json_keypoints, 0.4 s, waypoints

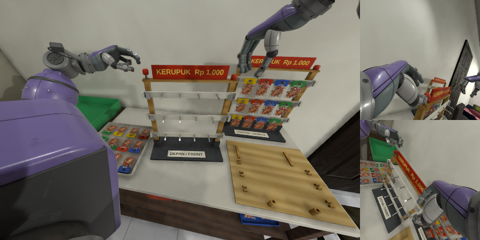R 564 146 1178, 0 0 -100, 34 94 0, 30, tips 15 24 124, 21 69 125, 3 69 125, -12 70 121. L 402 499 1168, 50 -80 -34, -83 -34 -44, 32, tips 15 -23 124, 24 -70 125, 6 -70 126, -10 -40 66. Base. Head 42 38. Camera 165 58 1277, 59 53 -62, 67 -74 0
{"right": {"points": [564.4, 146.2, 1298.0, 555.5, 122.8, 1178.0, 572.7, 169.8, 1178.0], "thumb": [14.7, 24.3, 124.0], "index": [21.0, 69.2, 125.1], "middle": [3.5, 69.5, 125.3], "ring": [-12.3, 69.8, 121.4]}, "left": {"points": [341.7, 594.8, 1208.5, 380.3, 490.3, 1157.0, 423.6, 508.0, 1179.6], "thumb": [15.2, -23.2, 124.2], "index": [24.1, -70.0, 125.5], "middle": [6.0, -70.2, 125.7], "ring": [-10.1, -39.9, 66.1]}, "base": [0.0, 0.0, 0.000], "head": [0.732, 0.664]}

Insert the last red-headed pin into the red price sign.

{"right": {"points": [564.4, 146.2, 1298.0, 555.6, 122.8, 1178.0, 572.8, 169.8, 1178.0], "thumb": [14.6, 23.5, 124.0], "index": [21.0, 69.9, 125.6], "middle": [3.5, 69.6, 125.3], "ring": [-12.8, 69.7, 122.0]}, "left": {"points": [364.1, 558.2, 1270.4, 382.6, 487.1, 1172.0, 431.4, 498.2, 1187.1], "thumb": [15.3, -23.3, 124.2], "index": [24.1, -70.1, 125.5], "middle": [6.0, -70.3, 125.7], "ring": [-10.1, -39.8, 65.5]}, "base": [-0.1, 0.2, 0.000]}
